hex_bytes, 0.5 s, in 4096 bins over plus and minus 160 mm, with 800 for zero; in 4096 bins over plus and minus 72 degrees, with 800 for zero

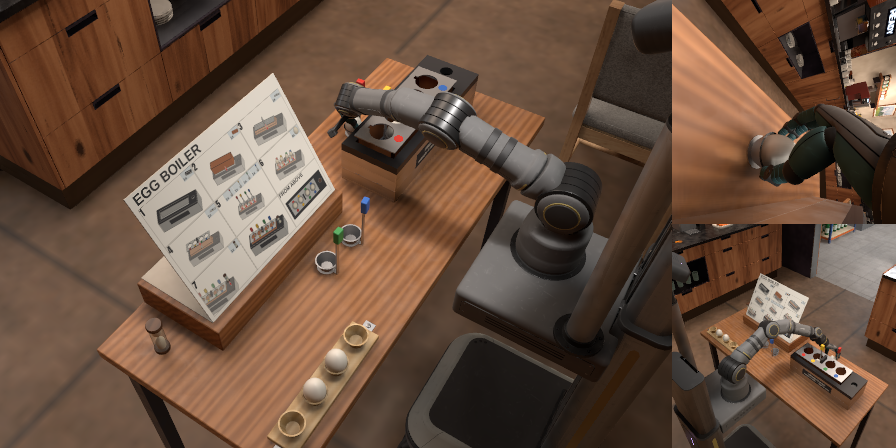R 35 1142 1298, 34 92 18, -46 0 89, 44, tips 12 10 105, 18 66 105, 3 67 106. Base. Camera 1180, 0 77 64, 100 1 0

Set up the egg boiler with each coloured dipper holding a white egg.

7038065AB80480C81C5AD80081A8018018118017FF7F3800800800800
